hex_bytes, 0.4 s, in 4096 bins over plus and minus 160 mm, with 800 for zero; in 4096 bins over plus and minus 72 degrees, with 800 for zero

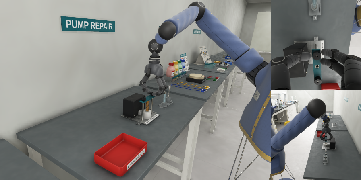R 108 338 971, 0 100 -1, 77 -1 -63, 27, tips 0 -26 159, 15 24 160, -15 25 160. Camera 1289, 1 31 95, 100 -4 0

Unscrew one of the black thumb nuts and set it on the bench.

81D8068008007FFCA2D1E800800800800800800800800800
